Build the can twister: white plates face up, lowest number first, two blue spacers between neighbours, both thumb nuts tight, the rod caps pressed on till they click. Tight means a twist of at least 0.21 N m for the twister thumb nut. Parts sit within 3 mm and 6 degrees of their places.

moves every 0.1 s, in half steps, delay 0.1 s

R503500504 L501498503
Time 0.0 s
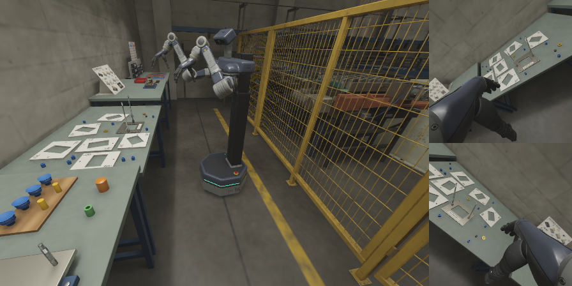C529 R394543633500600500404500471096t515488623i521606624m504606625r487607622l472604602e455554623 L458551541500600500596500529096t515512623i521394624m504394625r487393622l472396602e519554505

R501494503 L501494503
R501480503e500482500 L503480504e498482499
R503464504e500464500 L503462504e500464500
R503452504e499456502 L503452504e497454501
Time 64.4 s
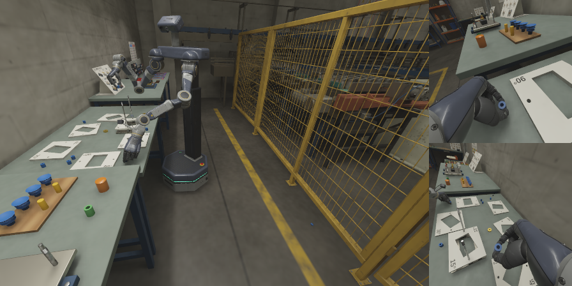C529 R318576593535591476444500417005t516531625i516558626m507544566r490542558l479541553e326593670 L385643446458591492481500598005t516470624i516443625m506456572r490459564l479461558e456579531

R518500489500494500500 L503480504m500500497r500500497l501500497
R538502476500488500500 L503460504500502500500t501489497i502511496m500500497
R558502461500482500500 L498446508500504500500t501493499i501507498m500500497r499500497l500500498
R574504451500476500500 L493442521500508500500t502494499i501506498m500500497e524484491
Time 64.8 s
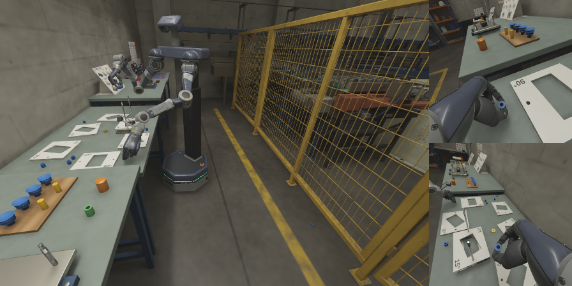C529 R324576589536591479449500414005t516531625i516558626m507544566r490542558l479541553e326593668 L385637446459591493482500598005t515469624i516442626m507456569r491459560l480461554e459579530

R578508446500474500500 L484442543500522500500m500500497r500499498l500499499
R571512452500476500500 L476444566502536501500t501492498i501508498
R547524469500486500500 L467442586502546501500t501490497i501509497m500500498r500499499l500499499
R524532487498494499500 L459438598500550500500t501489497i502510497m500499498r499499498l500499499e536490499
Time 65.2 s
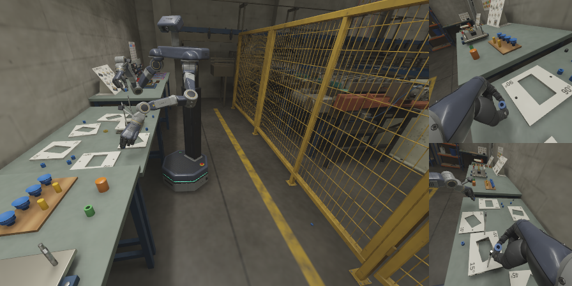C529 R339579578539591486466501406005t516531625i516558626m507544566r490542558l479541553e325593659 L381625457458591501502500600006t516469624i516442626m507456566r490459558l479460553e467577530

R507520499 L456436603500552500500t501488497i502512496m500499498l500499499e527482495
L456434603500554500500t501487496i502513495r500499498l500499499e517480492
L456434603502556501500m500500499r500499499l500499499e507478490
R501500503 L456436603502556501500e495476487
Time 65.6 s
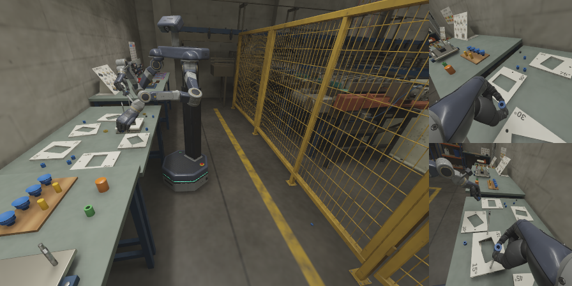C529 R341582577540591486467500405005t516531625i516558626m507544566r490542558l479541553e329596659 L371611480461591516540501592005t515469624i516443626m507455564r490458556l478459552e473574529

L457436601502554501500e484476486
L456436603502554501500e475474484
L454434604500554500500e466470482
L454434604500554500500
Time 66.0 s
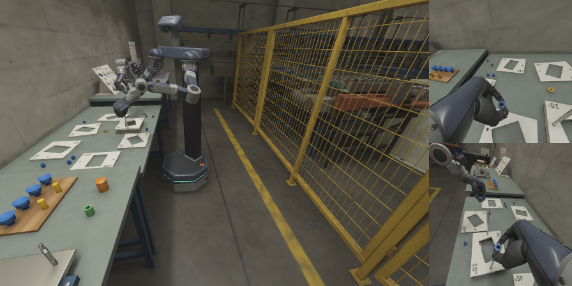C529 R341583577540591486467500406005t516531625i516558626m507544566r490542558l479541553e329596659 L364599500470591529570500572005t515469624i516443625m507455563r490457556l478458551e472569526

L454434604502554501500
L457438601502552501500
L462444591500546500500e439468489
L468456578500540500500e443472493
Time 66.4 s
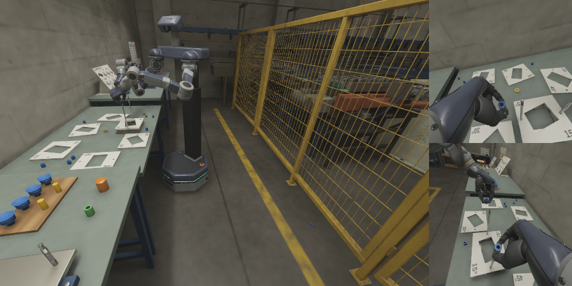C529 R341583577540591486467500406005t516531625i516558626m507544566r490542558l479541553e329596659 L354585523484591539592500538005t515469624i516443625m507455563r490457556l478458551e461563523

L479486550502526501500t502488497i502511497e462492500
L491512524502512501500t502492498i501507498
L499516511t502494498i501506498
L500508504t501494499m500500501r500500501l501501501
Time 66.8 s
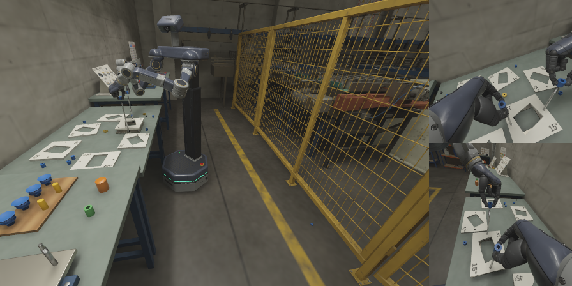C529 R341583577540591486467500406005t516531625i516558626m507544566r490542558l479541553e329596659 L349582535493591542598500518006t516469624i516442626m507455563r490457556l478458551e453560523

L502502501m500501502
Lr500501502l500501502
hold
hold
hold
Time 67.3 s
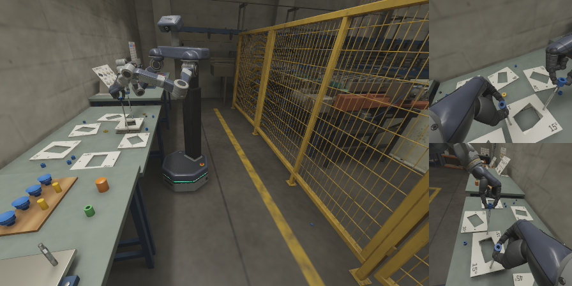C529 R341583577540591486467500406005t516531625i516558626m507544566r490542558l479541553e329596659 L349583535492591542598500518006t516469625i516442626m507456565r490458558l478459553e453561523

hold
L502500501
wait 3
R502506501 L503506504
R502514501 L502512505
R501514503500502500500 L500512504
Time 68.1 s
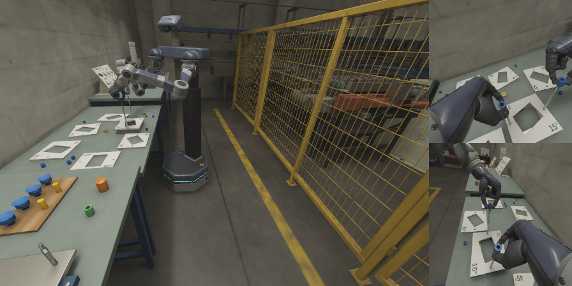C529 R341584577540591486467500406005t516531625i516558626m507544566r490542558l479541553e329596659 L349584535492591542598500518006t516469625i516442626m507456565r490458558l478459553e453562523

R501510503 L501508503
R502508501e499502506 L502508501
R502508501 L502510501
R501506503
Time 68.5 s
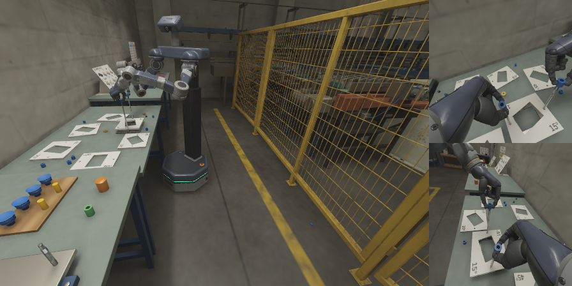C529 R341586577540591486466500406005t516531625i516558626m507544566r490542558l479541553e331598661 L349586535492591542598500518006t516469625i516442626m507456565r490458558l478459553e453563524

hold
hold
R502498501
R502500501t500509497i501492498r500499500 L502500501t500491498i501508498m500500501l501500500
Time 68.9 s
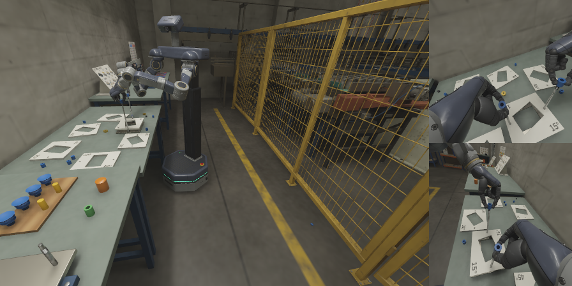C529 R341587577540591486466500406005t516531625i516558626m507544566r490542558l479541553e331599661 L349587535492591542598500518006t516469625i516442626m507456565r490458558l478459553e453564524

R502508501t501515496i502487496 L502508501t500486496i502513496
R502516501t501518494i503483494m500500499r500500499l500501499 L501516503t501483494i503517493m500499499r500499499l501499499
R502518501499498502500m500501498r500501498l500501498 L502520501t501483494i503518493r500499498
R502518501t501518494i503482493 L502520501t501482494i503518493m500499498l500499498
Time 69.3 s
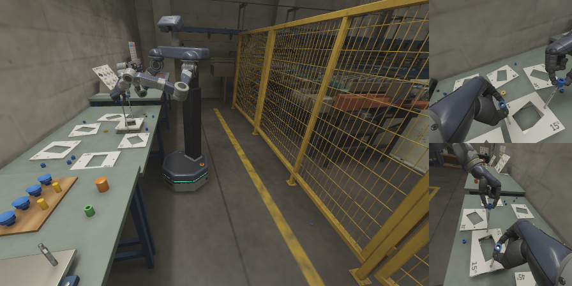C529 R341589577540591486466500406004t516532624i516558626m507544566r490542558l479541553e333600662 L349589535492591542598500518005t516468624i516442626m507456565r490458558l479459553e453565524

R501514498500500500500m500501498r500501498 L500514500
R501510498 L500510500m500500499
R504508502 L504506502
R504506506t503522492i504480492 L506504501
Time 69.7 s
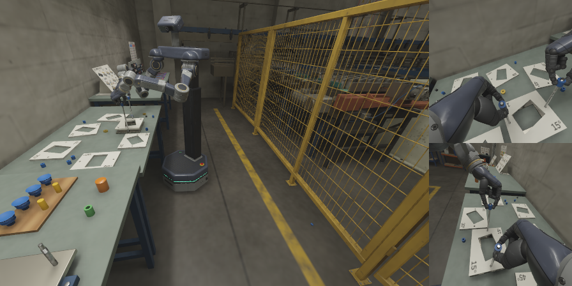C529 R341592577540591486467500406005t515532624i516558626m507545563r490543556l478541551e335602663 L349592535492591542598500518005t516468624i516443626m507455564r490457557l478458551e454567525

R503504504t502518494i503483494 L504504502
R500504500 L502506501t501481493i504520492m500500499r500499499
Ri499482493 L502504501t501482494i503518493
Rt504517495 Le501494498
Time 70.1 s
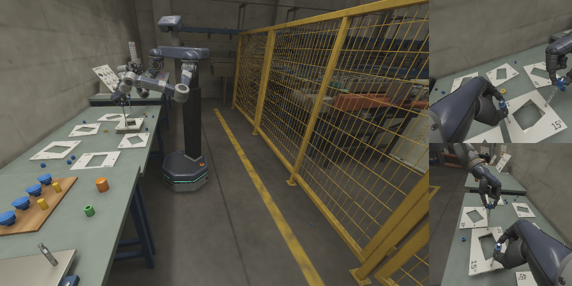C529 R341594577540591486467500406004t515532624i516558626m507545563r490543556l478541551e337603663 L349593535492591542598500518004t515468624i519442626m507455563r490457556l478458551e454568525

R502498501
hold
hold
hold
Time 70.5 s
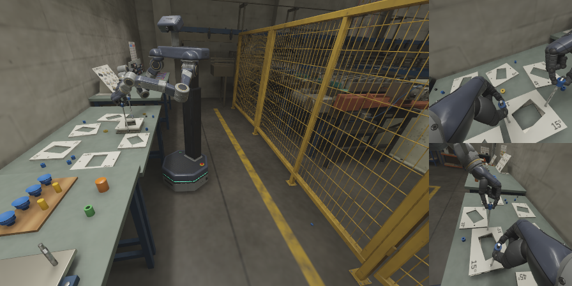C529 R341594577540591486467500406004t517532624i516558626m507545563r490543556l478541551e337602663 L349594535492591542598500518005t515468624i516442626m507455562r490457556l478458551e454567525

hold
R503500499
Rt501518494
hold
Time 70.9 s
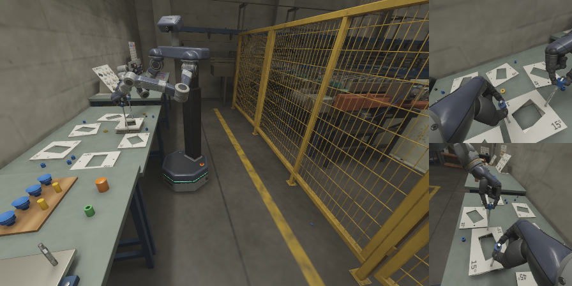C529 R341594577540591486467500406005t517532624i516558626m507545563r490543556l478541551e337602663 L349594535492591542598500518005t515468624i516442626m507455562r490457556l478458551e454567525

Rt501522492i504479492
Rt501518494i503483494
R504508500t502520493i501481492 L502508501
R504524500t505523491i500477490 L502524501
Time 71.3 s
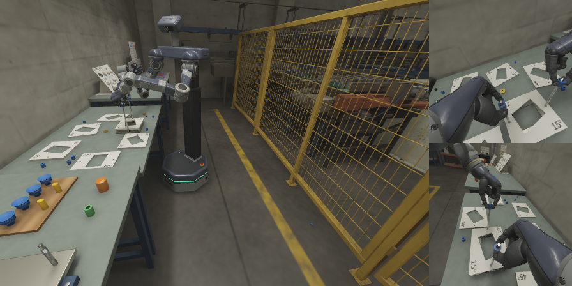C529 R341594577540591486467500406004t514532624i518558626m507545563r490543556l478541551e337602663 L349594535492591542598500518005t515468624i516442626m507455562r490457556l478458551e454567525

R502544501t504518494i503483493l500500499 L502544501
R502562501t504520493i504481493 L502560501
R502572501t504523491i504478490 L503570499t503483494
R504574502t503520493i502481492m500500499 L503574499e504530515
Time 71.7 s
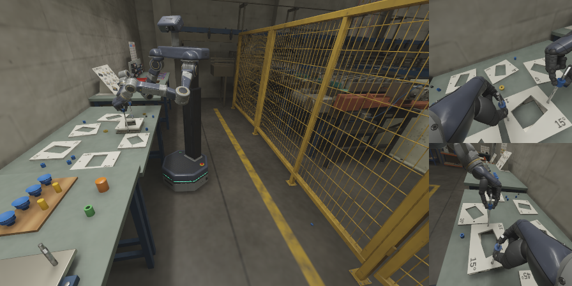C529 R341605577540591486467500406004t515532624i519557626m507545563r490543556l478542550e345607666 L349605535492591542598500518005t515468624i516442626m507455562r490457556l478458551e455572527

R504576500t504523491i502477490 L502574501e504528515
R502574501t503520493i502481492 L502574501e500532518
R502570501t504523491i504478490 L502570501e500532520
R502564501t504527489i505475488 L502562501497500501500e498526519
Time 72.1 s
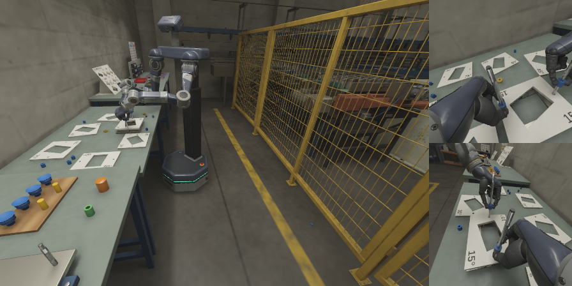C529 R341621577540591486467500406004t516532624i516558626m507545562r490543556l478541550e360613668 L349621535492590542598500518005t516468624i516442626m507455562r490457556l478458551e455579531

R502552501t504530487i506472486 L502550501e498520514
R504536502t504533485i506469484 L502536501e498514510
R504522502t504536482i507466481 L502522501
L502508501
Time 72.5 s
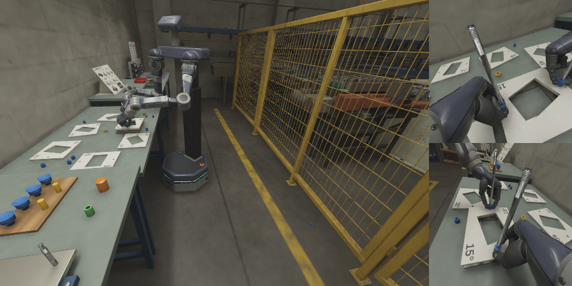C529 R341632577540591486467500406004t516532624i516557626m507545562r490543556l478541550e369614668 L349632535492591541598500518005t517468624i516442626m507455562r490457556l478458551e455584534

hold
Rt505535483
Rt504532485i506468483
Rt502517494i503483493 Lt500491498i501509497
Rt500501500i499500500 Lt500499500i500500501
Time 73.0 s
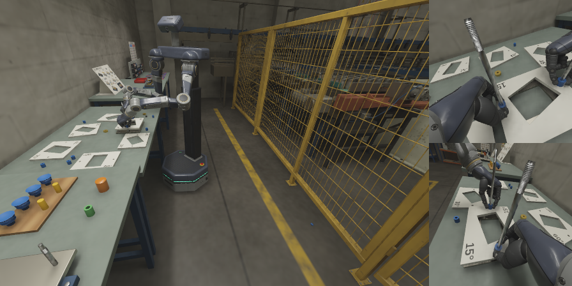C529 R341632577540591486467500406004t516533624i516557626m507545562r490543556l478541550e370615668 L349632535492591541598500518005t517468624i516442626m507455562r490457556l478458551e455585534

Rt500499500i499501500 Lt500501500i500498500
Rt500498500i499502500 Lt500502500i500497500
Rt500497499i500503499 Lt500503500i499497499
Rt501493499i500509499m500500502r500499502l500499501 Lt500508500i499490499m500500502r500501502l500501501
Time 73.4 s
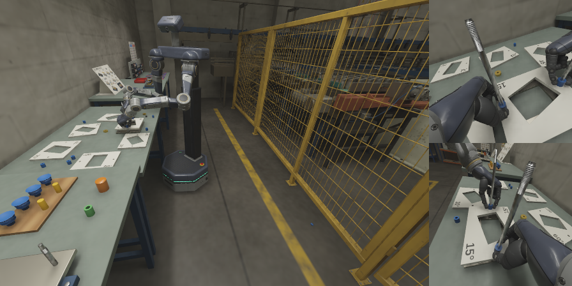C529 R341632577540591486467500406007t515530624i516560626m507545562r490543556l478541550e370615668 L349632535492591541598500518008t517470624i516440626m507455562r490457556l478458551e455585534

Rt500490500i500513499m500497504r500497504l500499503 Lt499508500i499487499m500503504r500500504l501503503
Rt500495501i500509500m500499505r500499505l501498506 Li500488499m500500505r500501504l500502505
Rt499499501i499503501m500498508r500499503l501500504 Lt498504500i500496500m499501507r500503504l500501503
Rm500500506r500500502l501500502 Li500501501m499500506r500503504l500500502
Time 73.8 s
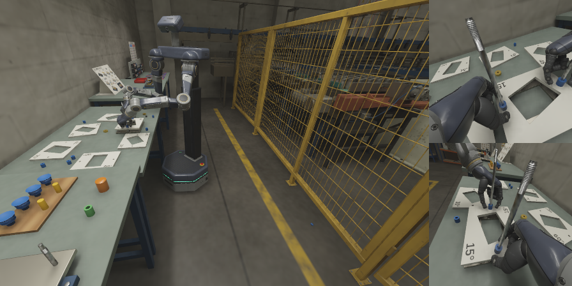C529 R341632577540591486467500406019t516522624i516570625m507544565r490541559l478540553e370615668 L349632535492591541598500518019t516477624i515429625m507457566r490457559l479460553e455585534

R491498505i500499500m499500506r500500502l500500502 L503498493t498503500i500503501m500500505r500501505l501500502
R475496511t500501500m500500502r500500502 L505496476
R459490516m500501502r500500502 L508490460t499501500m500500502r500500502l500500502
R449482520r500500502l500500502 L511480448t500497500r500500501l500500502
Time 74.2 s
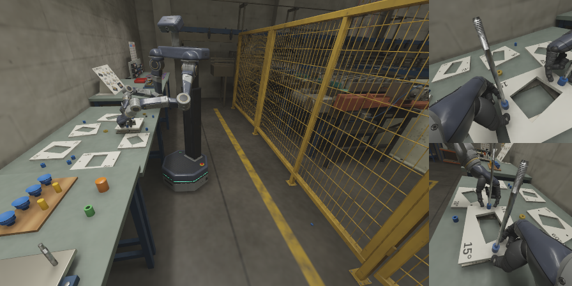C529 R340632577540591486467500406019t515523625i515571626m506543573r490541562l478540557e368614668 L350632534492591541598500518023t515480624i515428626m506457573r490460564l479461557e455584534

R442474521r500500502e437484512 L513472440t501496500
R441464523r500500502e431480514 L514464438l500500501
R446464521 L512464446l500500501
R459470516r500499501l501499501 L511470459
